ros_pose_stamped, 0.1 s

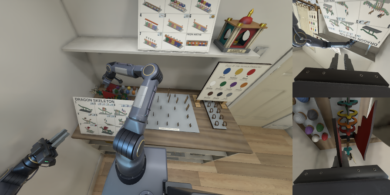R 355 -655 199, 51 -6 -86, 10 99 0, 4. L 398 -231 271, -56 -82 14, 82 -57 -8, 18. Base. Head -86 49. Camera -22 -80 760, 5 -65 -76, -100 -7 0
right_pose: {position: {x: 0.3555, y: -0.6549, z: 0.1991}, orientation: {x: 0.050, y: 0.963, z: -0.016, w: 0.264}}
right_gripper: {position: 0.0035}
left_pose: {position: {x: 0.3984, y: -0.2308, z: 0.2705}, orientation: {x: 0.566, y: 0.331, z: -0.681, w: 0.325}}
left_gripper: {position: 0.0183}
base: {forward: 0.0000, left: 0.0000, turn_left: 0.000}
head: {pan: -1.499, tilt: 0.864}

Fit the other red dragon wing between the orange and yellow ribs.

right_pose: {position: {x: 0.3574, y: -0.6553, z: 0.1929}, orientation: {x: 0.050, y: 0.963, z: -0.016, w: 0.263}}
right_gripper: {position: 0.0000}
left_pose: {position: {x: 0.3985, y: -0.2308, z: 0.2705}, orientation: {x: 0.566, y: 0.331, z: -0.681, w: 0.325}}
base: {forward: -0.0001, left: 0.0000, turn_left: 0.000}
head: {pan: -1.497, tilt: 0.863}
